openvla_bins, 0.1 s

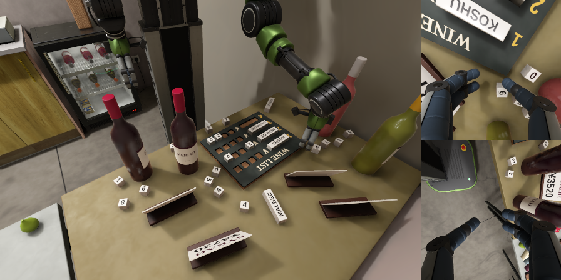R -279 -204 682, 13 88 47, 38 39 -84, 37, tips 0 -28 146, 12 26 146, -12 26 146. L 354 4 708, 2 70 71, 54 -61 58, 36, tips 0 27 145, 12 -27 147, -12 -26 147. Base. Camera 1389, -1 -70 -72

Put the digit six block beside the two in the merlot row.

128 128 128 128 128 128 76 128 128 128 128 128 128 128 128 128 137 130 130 128 125 127 74 128 128 128 128 128 128 128 128 128 128 128 128
